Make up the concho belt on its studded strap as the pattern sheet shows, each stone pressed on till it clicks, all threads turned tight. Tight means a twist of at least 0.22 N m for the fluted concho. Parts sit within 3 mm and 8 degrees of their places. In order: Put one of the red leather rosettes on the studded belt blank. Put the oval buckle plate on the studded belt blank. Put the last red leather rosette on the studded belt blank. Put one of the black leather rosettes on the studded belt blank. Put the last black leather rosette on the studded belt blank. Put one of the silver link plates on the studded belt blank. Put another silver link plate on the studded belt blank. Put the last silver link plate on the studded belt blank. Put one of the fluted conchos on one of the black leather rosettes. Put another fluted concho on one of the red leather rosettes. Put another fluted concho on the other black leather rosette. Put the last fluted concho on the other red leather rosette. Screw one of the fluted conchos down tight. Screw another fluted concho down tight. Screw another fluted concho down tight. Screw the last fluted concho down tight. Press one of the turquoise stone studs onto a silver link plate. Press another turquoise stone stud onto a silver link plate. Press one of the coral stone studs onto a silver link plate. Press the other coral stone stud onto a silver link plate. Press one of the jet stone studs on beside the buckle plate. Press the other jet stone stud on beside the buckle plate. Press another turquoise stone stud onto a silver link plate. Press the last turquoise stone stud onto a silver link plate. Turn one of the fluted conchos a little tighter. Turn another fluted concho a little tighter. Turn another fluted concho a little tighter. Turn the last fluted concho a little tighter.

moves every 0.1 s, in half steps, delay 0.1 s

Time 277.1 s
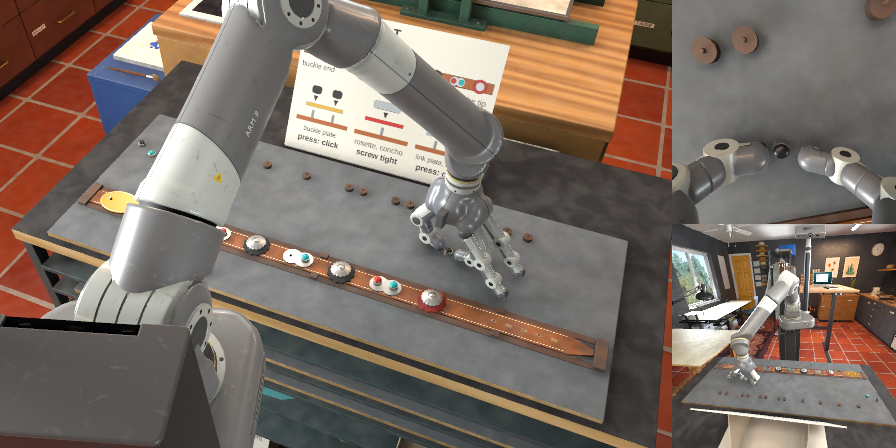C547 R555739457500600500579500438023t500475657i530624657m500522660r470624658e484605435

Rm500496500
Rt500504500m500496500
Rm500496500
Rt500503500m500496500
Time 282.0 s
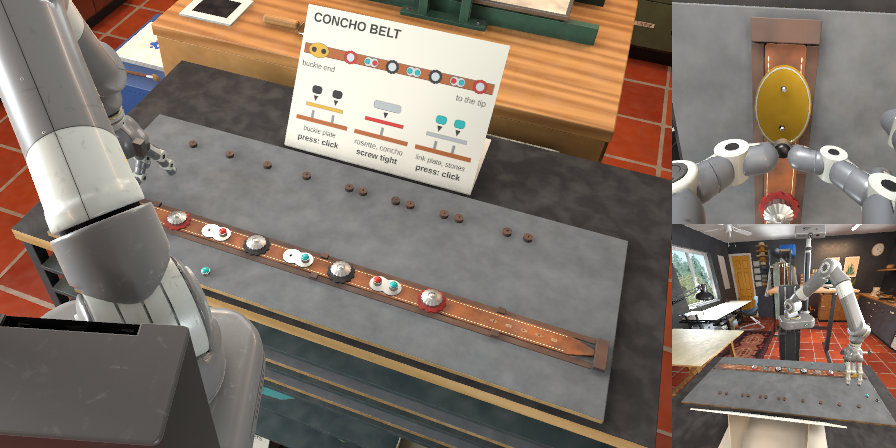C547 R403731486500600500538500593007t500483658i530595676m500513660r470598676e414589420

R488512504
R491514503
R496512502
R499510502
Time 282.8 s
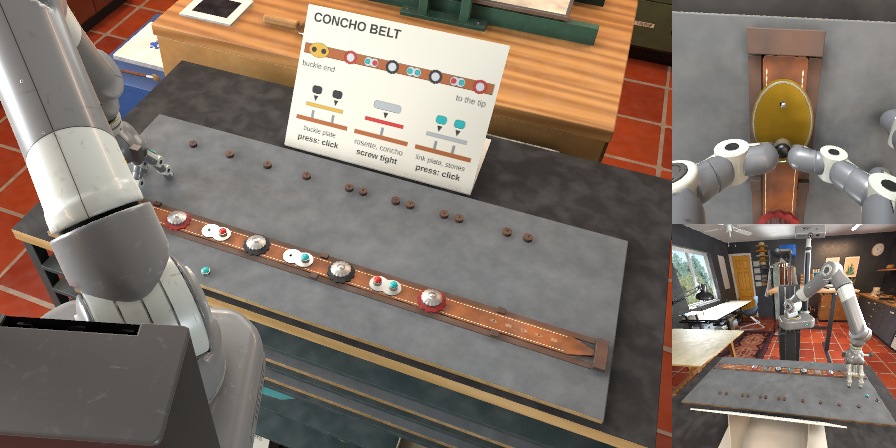C547 R400735487500600500538500593007t500483658i530595676m500513660r470598676e412592422

R500508500
hold
hold
R500508500
R500512500
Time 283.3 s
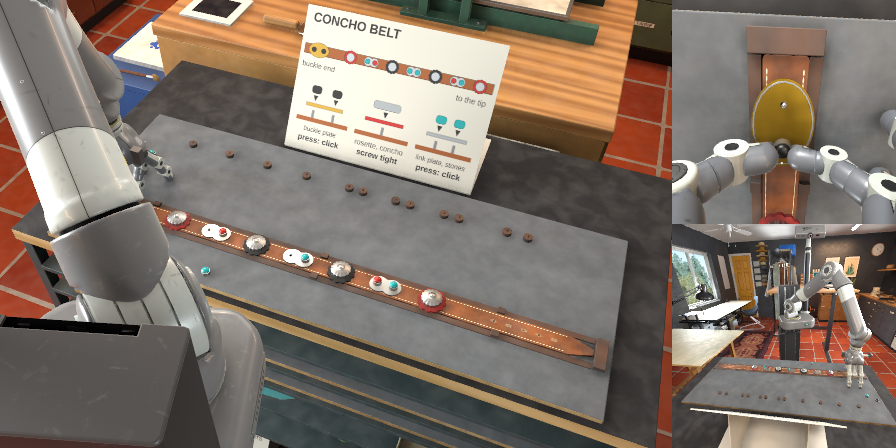C547 R400736487500600500538500593007t500483658i530595676m500513660r470598676e412593423

R500516500
R500518500
R500520500
R499520502498500499500
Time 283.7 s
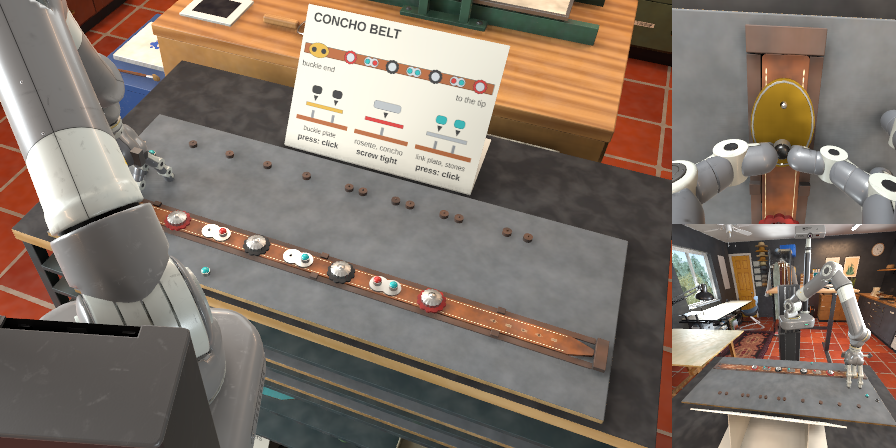C547 R400737487500600501538499593007t500482657i530595676m500513659r470598675e412593423

hold
hold
R499510502t500505498m500492497
R500504500t500502499m500497499
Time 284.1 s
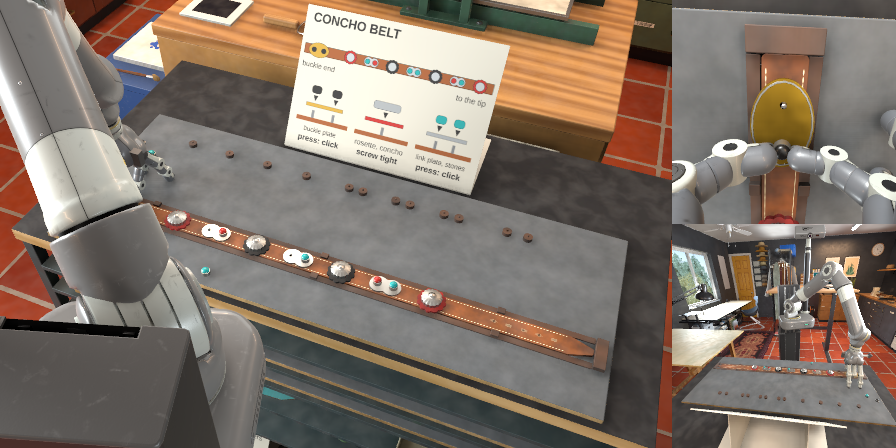C547 R400737487500600502538498593008t500482657i530595676m500513659r470598675e411593423

R500502500t500499500m500501500
R500500500t500498500m500502500
R499494502t500496500m500504500
R499488502t500495500m500505500
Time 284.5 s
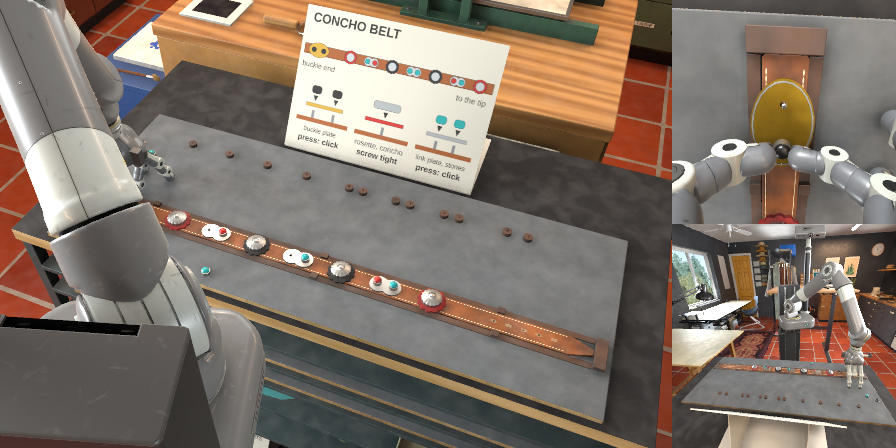C547 R400736487500600501538499593010t500481657i530595676m500514659r470598675e412593422

R500478500t500495500i500514493m500507500r500513492
R500468500i500517491r500519488e497486486
R498460513500510500500t500498501i500517490m500504501r500520487
R497458529500524500500i500516489r500514489
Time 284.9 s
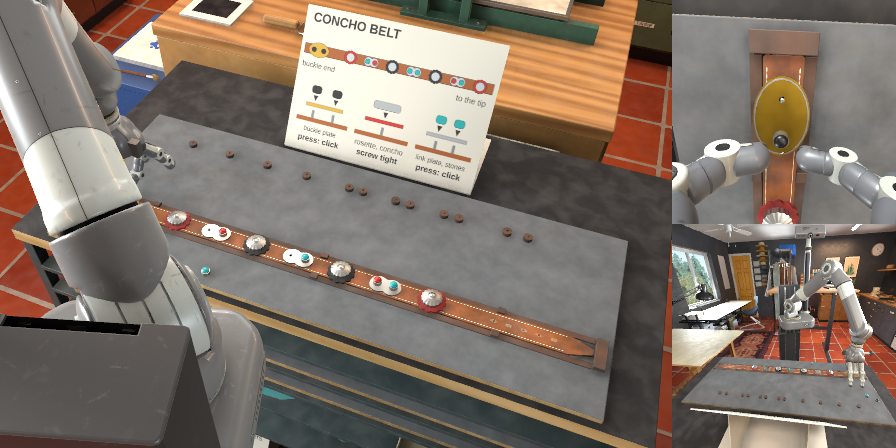C547 R400731487500600501539499592021t500476657i530609669m500521659r470612667e412590420

R498462549498540499500i500513490r500508493
R496470567497554501500r500505496
R494484589499560502500i500503497r500503497
R494496604500564500500i500504497
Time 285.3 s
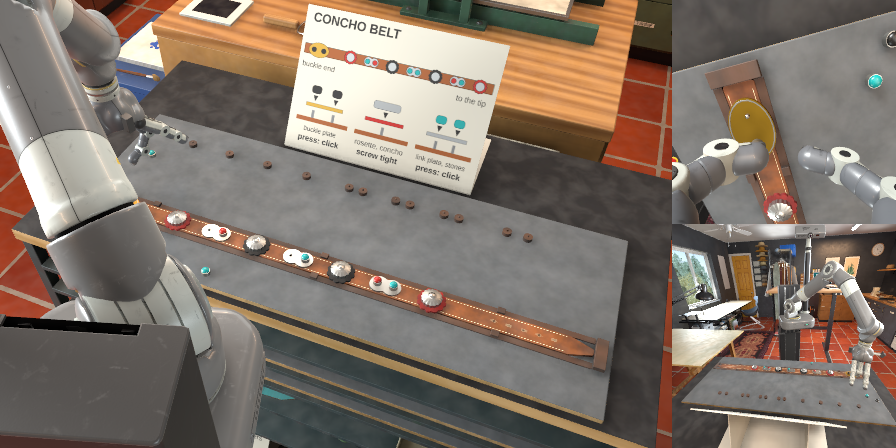C547 R399723500500600500567500574023t500475658i530622660m500522660r470624658e409593421

R494500611500566500500r500501499
R492502610502564501500i500502498
R495514595504560501500i500501499
R497526577503556499500
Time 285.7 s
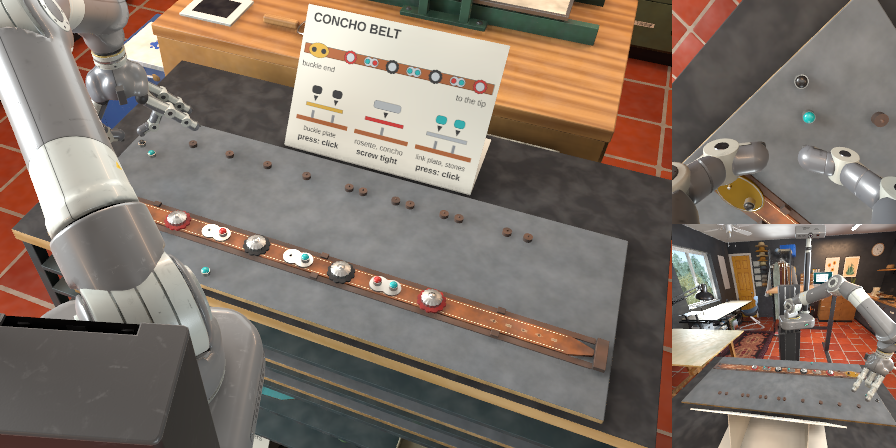C547 R398723523501600499595500533023t500475658i530624657m500522660r470625656e406611433

R496536557502544501500
R498538539503530502500
R499524519503514502500
hold
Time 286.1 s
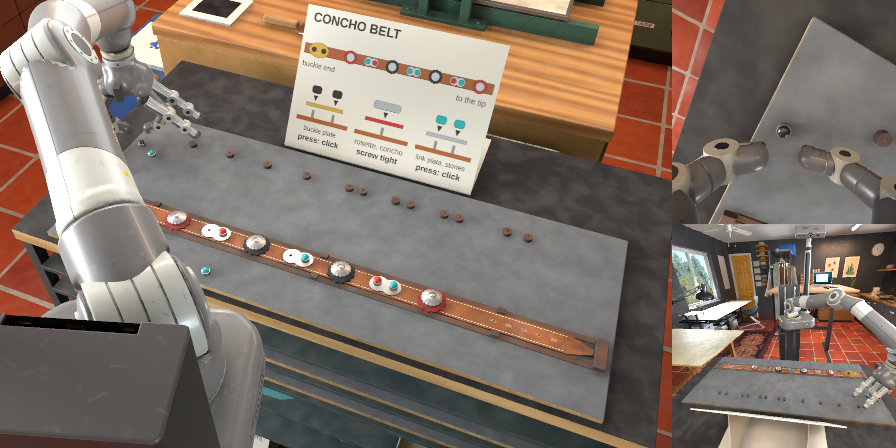C547 R397731534501600499600499503023t500475658i530625657m500522660r470625657e409630441

R499498502
hold
R502502501
R503514499
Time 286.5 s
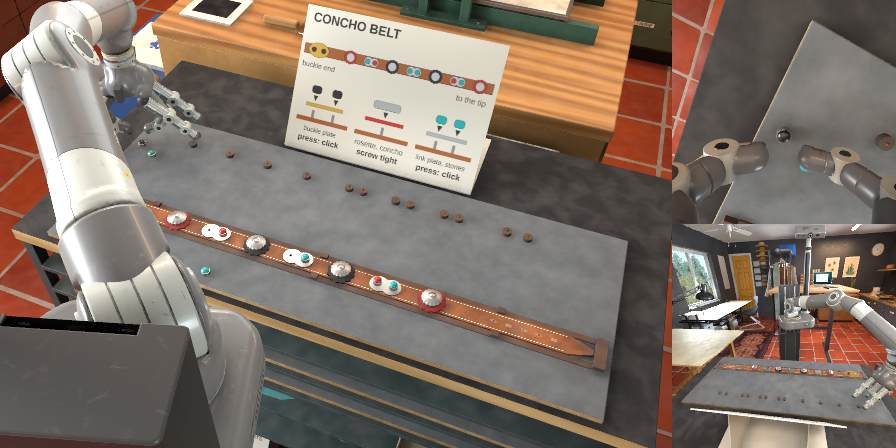C547 R397731535500600500600500503023t500475658i530625657m500522660r470625657e409631442

R503526499
R503530499500502500500
R502528501
R500520500
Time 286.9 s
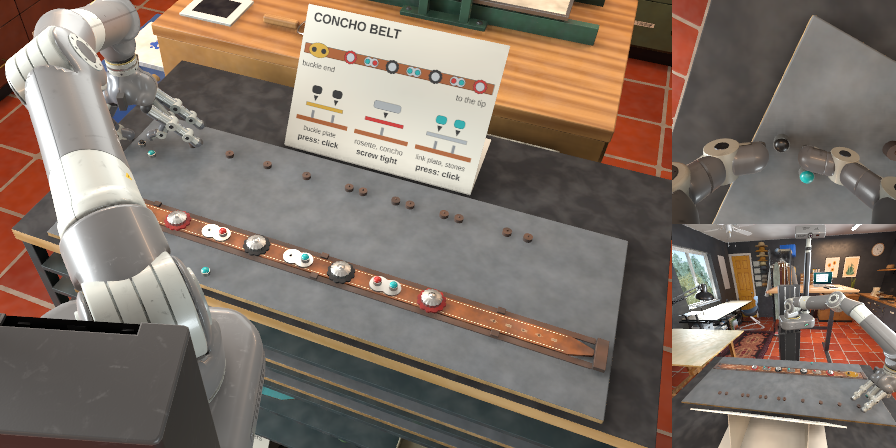C547 R397736535500600500600500502023t500475658i530625657m500522660r470625657e409633442

R500514500
hold
hold
hold
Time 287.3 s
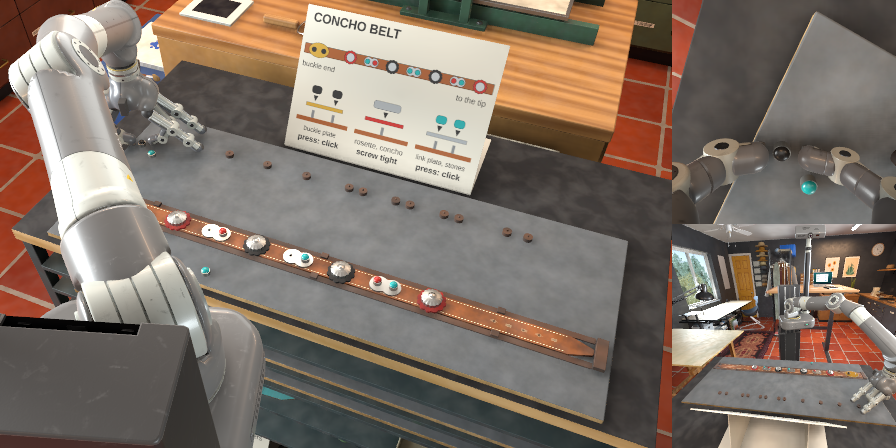C547 R397739535500600500600500502023t500475658i530625657m500522660r470625657e409635443

Rt500505500m500496500
Rm500495500
Rt500505500m500495500
Rt500504500m500495500
Rt500503500m500495500
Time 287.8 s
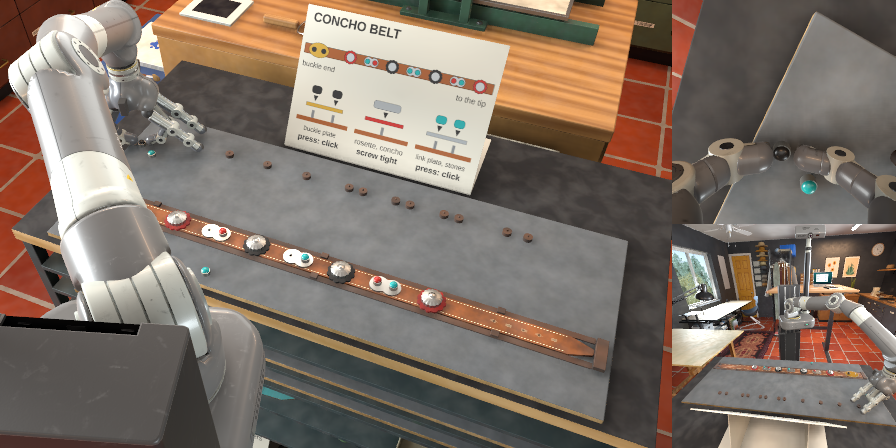C547 R397739535500600500600500502015t500479658i530625657m500518660r470625657e409635443

Rt500503500m500495500
Rt500504500m500495500
Rt500500499m500498499
Rt500502498i500497503m500495497r500496503
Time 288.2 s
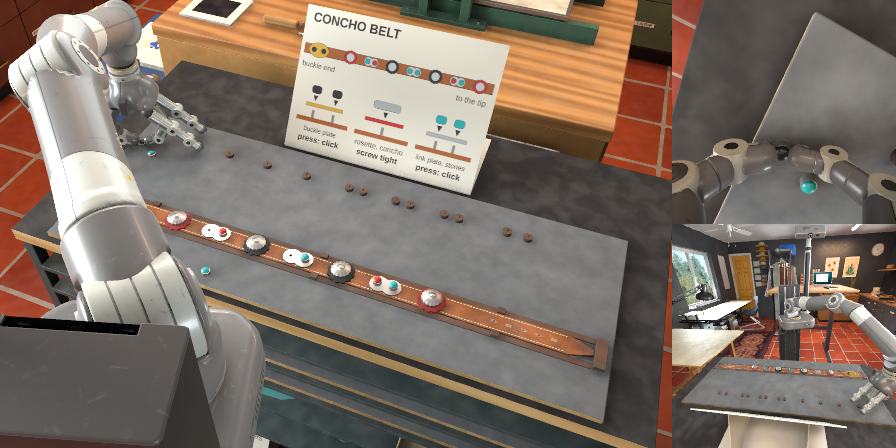C547 R397739535500600500600500502008t500482659i530625657m500514661r470625657e409635443

Ri500493506r500493506
Rt500504498m500494497r500493506
R500496500i500495504r500493505
R500492500t500505497i500493505m500493496r500492506
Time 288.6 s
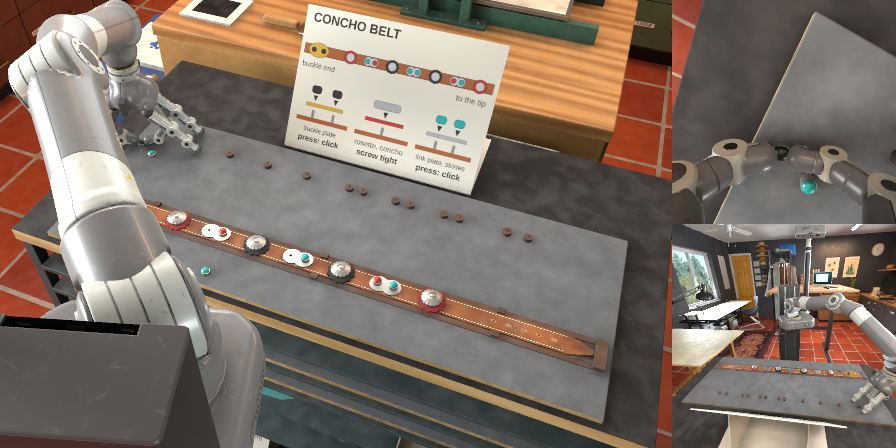C547 R397739535500600500600500502008t500482658i530618662m500513660r470618662e409635443

R500486500i500492506m500492496r500492505
R501482498t500506497i500492506m500491496r500492505
R500474500i500492505m500491495r500492505
R499468497500498500500t500507496m500490495r500493504
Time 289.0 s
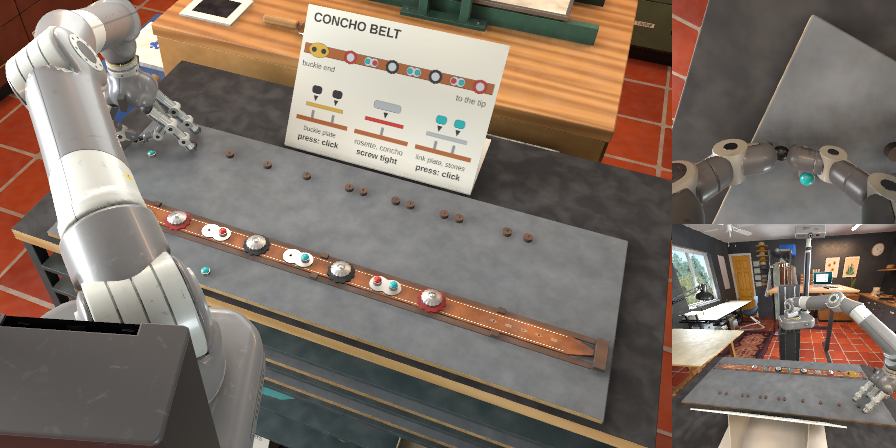C547 R397736535500600500600500502008t500482658i530610669m500513660r470608669e409633442

R499466487500488500500i500495503r500493504
R497466472500476500500i500494503r500492504
R495466453500460500500i500494503r500493504
R494472436499448497500
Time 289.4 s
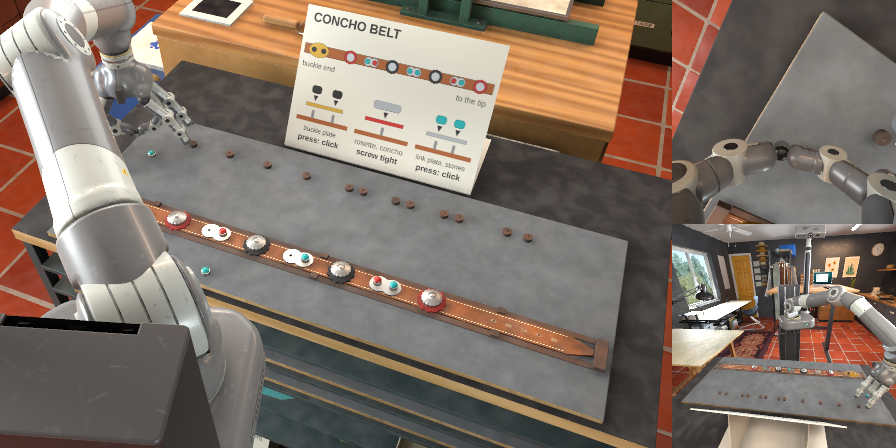C547 R397728530500600501599500516008t500482658i530602673m500513660r470599674e408625439

R493484416499442497500i500495502r500496502
R491494401498438499500i500495502
R490498395498436499500
R491500398498436499500
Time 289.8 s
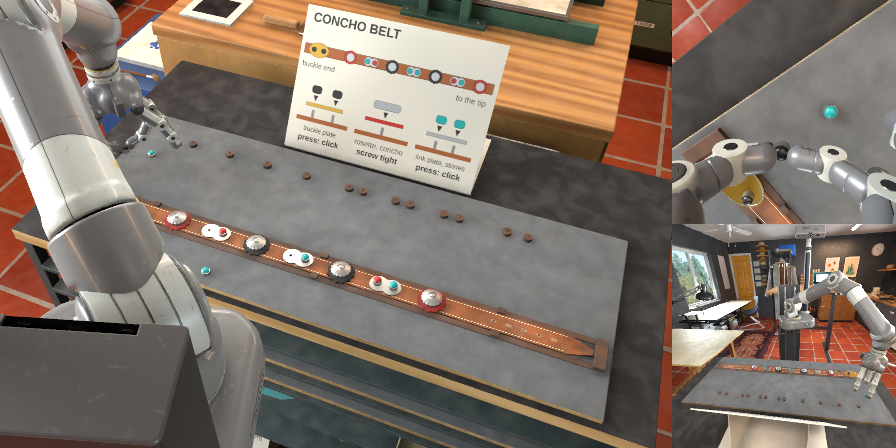C547 R395725511500600501582499558008t500482658i530596675m500513660r470595676e406606429

R490510410498438499500
R493518428498444499500
R495524449497458498500
R499526466496472499500
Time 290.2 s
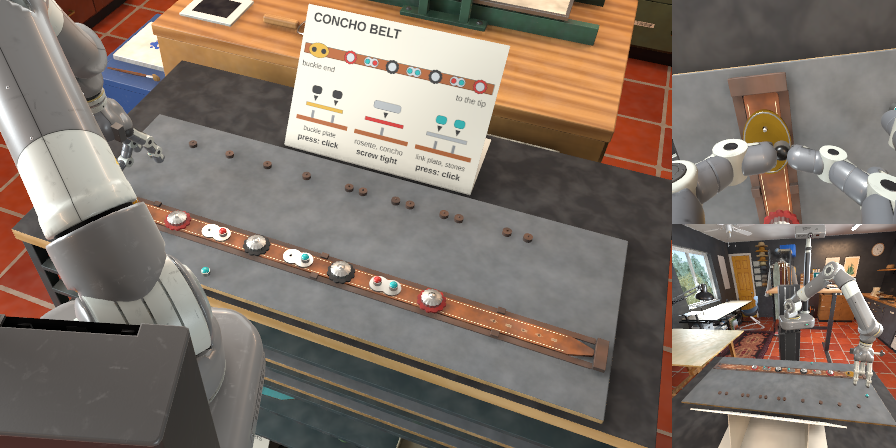C547 R393728493500600501548499588008t500482658i530595676m500513660r470595676e408593421

R499516483497486501500
R501504496500496500500
hold
hold
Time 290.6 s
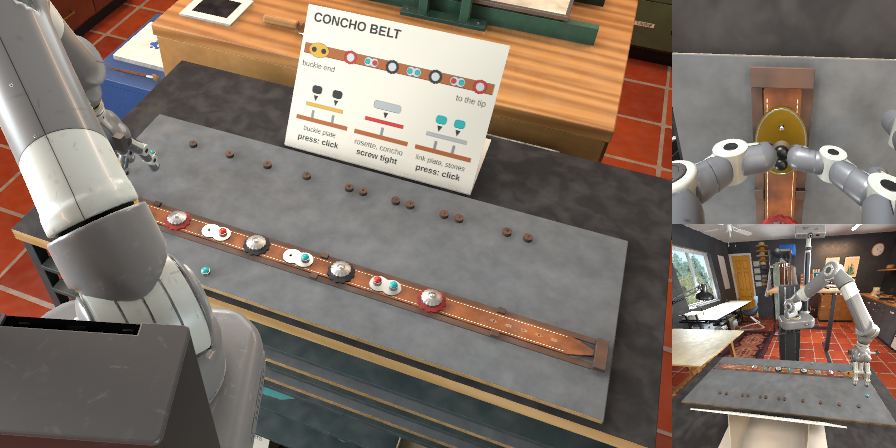C547 R393731490500600500539499592008t500482658i530595676m500513660r470595676e409593421

R493506503
R487512506
R487514506
R491512506
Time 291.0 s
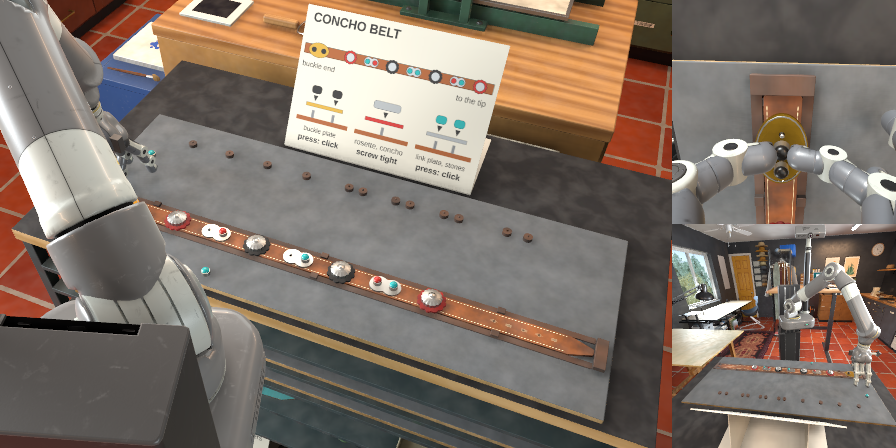C547 R391732490500600500540500592008t500482658i530595676m500513660r470595676e408594421

R496512502
R500510500
R500510500
R500512500
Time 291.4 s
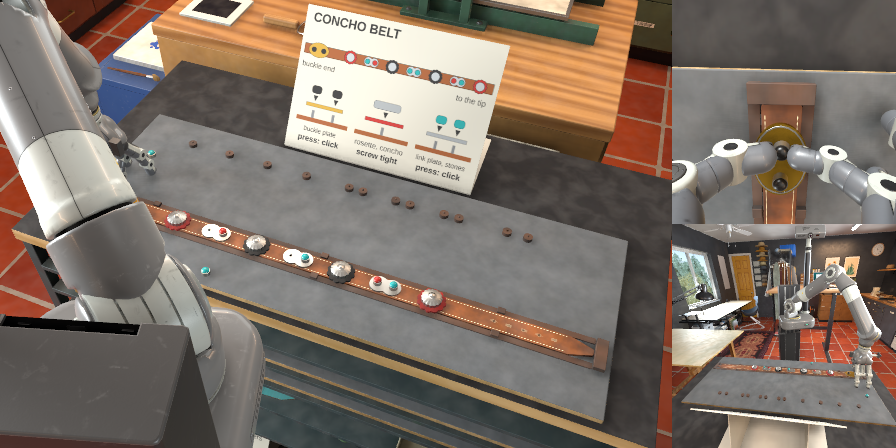C547 R391735491500600500540500592008t500482658i530595676m500513660r470595676e407596422

hold
hold
R500508500
R500512500
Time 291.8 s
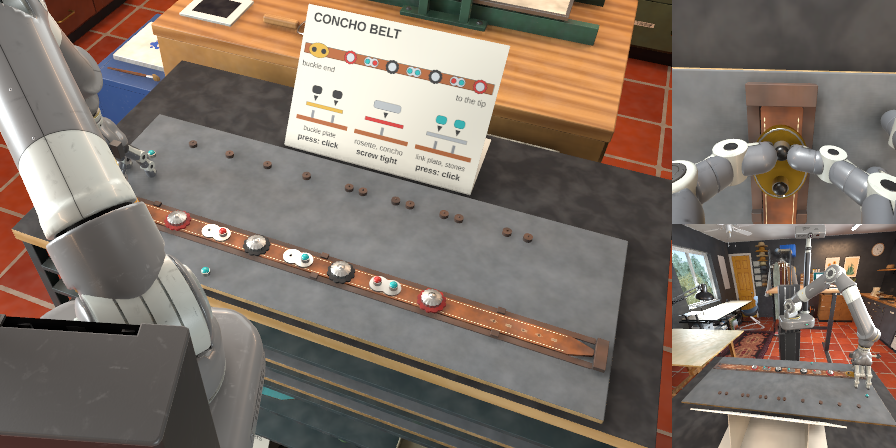C547 R391736491500600500540499592008t500482658i530595676m500513660r470595676e406597423

R500516500
R500518500
R500520500
R500520500
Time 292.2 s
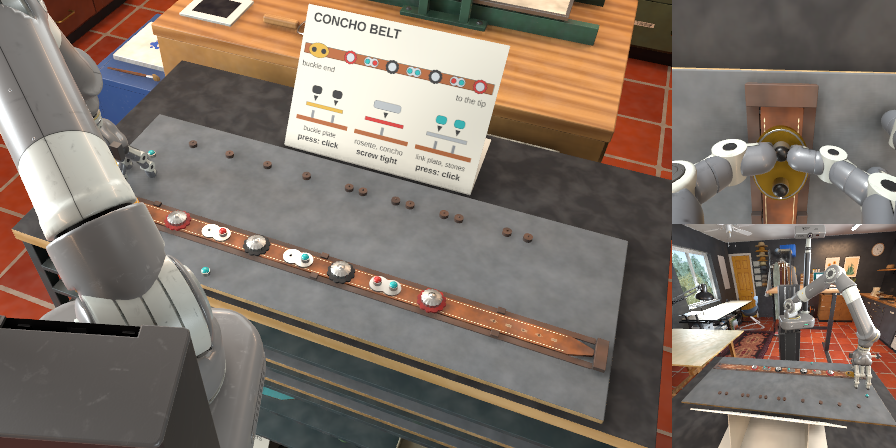C547 R391737491501600501540498592008t500481658i530596676m500513660r470595676e406597423

hold
hold
R500512500t500504499m500494498
R500504500t500500501m500499500r500500501e499504502
R500502500t500498500m500501500r500501500e499504502
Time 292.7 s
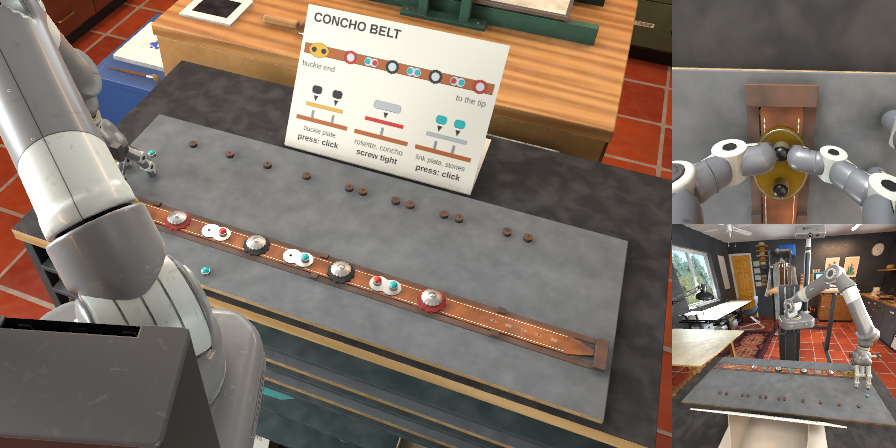C547 R391737491501600502539498592008t500481657i530596676m500513660r470595676e406597423

R500500500t500497500m500503500r500500499e502502504
R500494500t500495500m500505500r500501499e503498502
R500488500t500494500i500506497m500508500r500506497e506494499
R500478500t500497500i500517491m500507500r500518490e506490494
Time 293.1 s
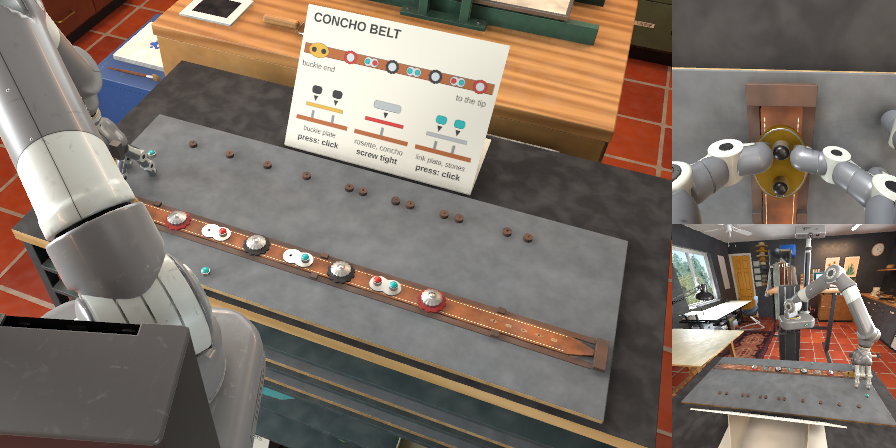C547 R391736491501600501540499592015t500478658i530596676m500516660r470596675e406597422

R502470501499498502500i500517490r500520488e506486492
R506462513499492502500i500516489r500518488e511486495
R511460531500484500500i500514490r500512491e518490505
R519462551498472499500r500508494
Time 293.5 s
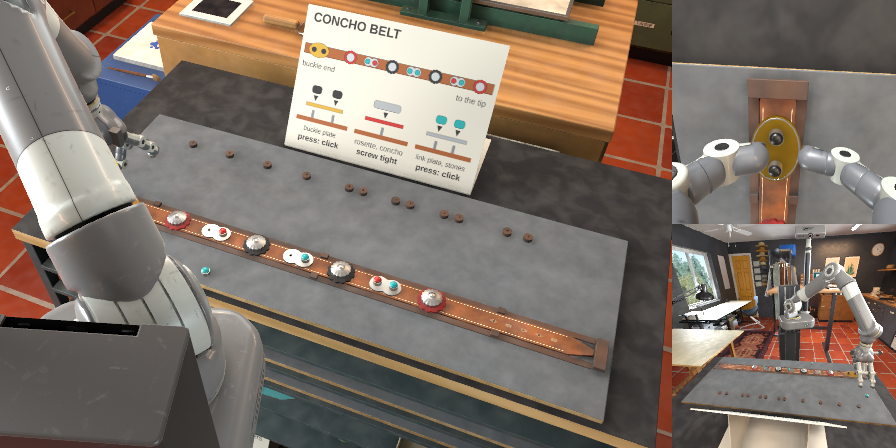C547 R391729493500600500536500593023t500475658i530615664m500522660r470618662e407594421

R526466570498462499500i500506495
R534482590500456500500r500502498
R538498602500454500500i500502498r500501499
R537514596500456500500i500504496
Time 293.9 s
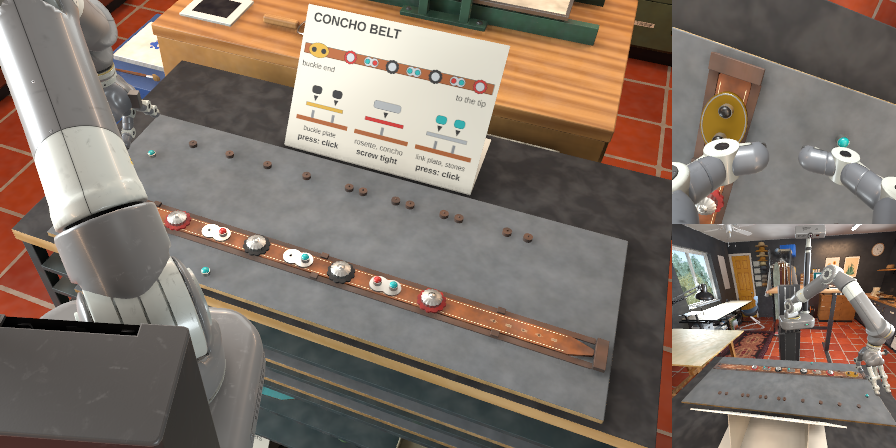C547 R397723510501600500506500600023t500475658i530621660m500522660r470624658e414597428

R529528579502460501500
R520536557502470501500
R514536536502480501500
R507524519502488501500
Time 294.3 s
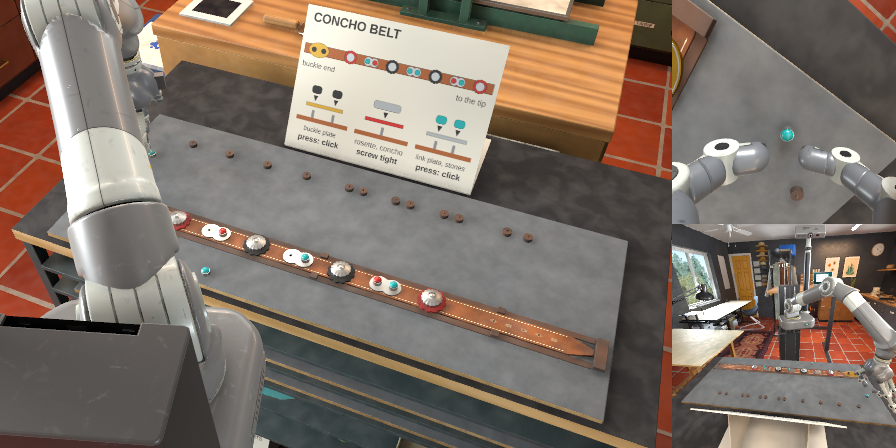C547 R403729526500600499479501598023t500475658i530622660m500522660r470625657e421612440

hold
hold
hold
R501514498
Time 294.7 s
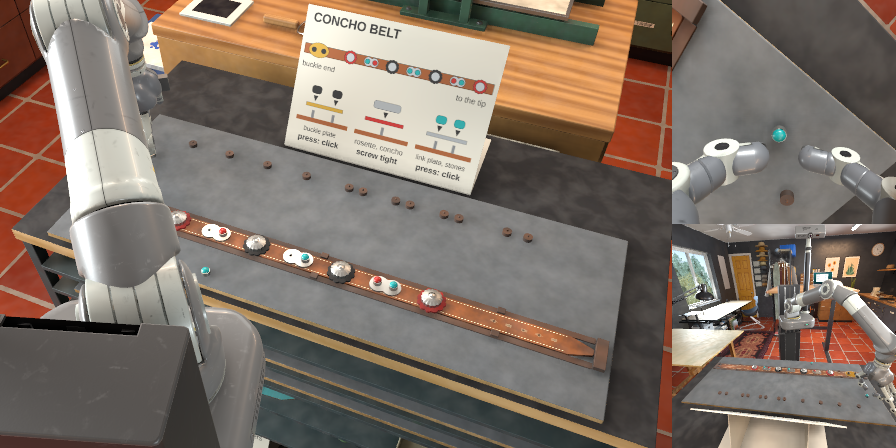C547 R404731527500600500476500597023t500475658i530622660m500522660r470625657e422615442

R502526497
R501530496
R499526497
R501520498
